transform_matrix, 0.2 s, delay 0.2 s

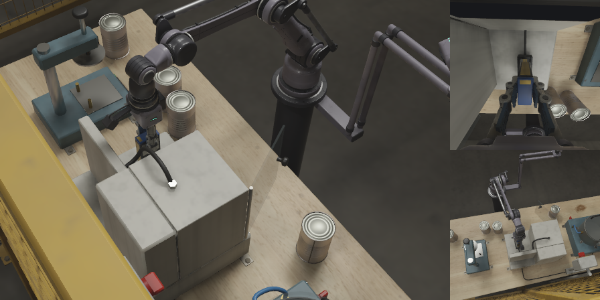R 560 79 204, 1 0 -100, 0 -100 0, 23. Camera 962 901 1376, -37 -48 -80, -82 58 3
matrix: 1.000 0.001 0.007 0.560 0.001 -1.000 -0.005 0.079 0.007 0.005 -1.000 0.204; gripper: 0.023

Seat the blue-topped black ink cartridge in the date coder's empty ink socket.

matrix: 1.000 0.001 0.001 0.561 0.001 -1.000 0.001 0.080 0.001 -0.001 -1.000 0.190; gripper: 0.000
